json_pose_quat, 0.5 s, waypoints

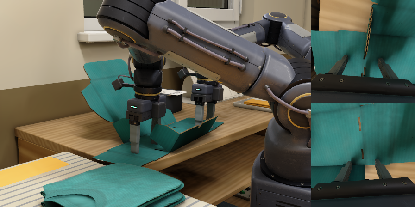R 398 -83 24, 0 10 -99, 3 -99 -10, 60. L 448 141 15, 5 0 -100, 3 -100 0, 80. Base. Camera -134 952 326, 55 -81 -20, -83 -56 1
{"right": {"position": [0.398, -0.083, 0.024], "rotation": [0.051, -0.999, -0.017, -0.002], "gripper": 0.060}, "left": {"position": [0.448, 0.141, 0.015], "rotation": [0.001, -1.000, -0.015, -0.025], "gripper": 0.080}, "base": [0.000, 0.000, 0.000]}

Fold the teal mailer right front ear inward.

{"right": {"position": [0.423, -0.108, 0.031], "rotation": [0.053, -0.999, -0.013, 0.000]}, "left": {"position": [0.447, 0.141, 0.005], "rotation": [0.001, -1.000, -0.015, -0.024]}}
